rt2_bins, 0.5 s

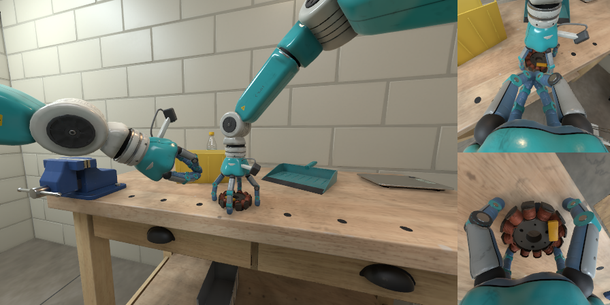R 511 -284 13, -1 1 -100, 72 69 0, 112, tips 0 -63 123, 62 0 123, 0 63 123, -63 0 123. L 495 -160 114, 24 -85 -46, -59 -51 63, 1, tips 0 7 124, 6 0 124, 0 -7 125, -6 0 124. Camera 156 -48 201, 85 -51 -12, -52 -86 0

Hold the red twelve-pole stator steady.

0 128 128 128 128 128 128 55 128 132 128 122 128 128 128 121 128 134 128 128 128 128 128 128 128 128 255 128 128 128 129 128 128 128 128 128 127 128 129
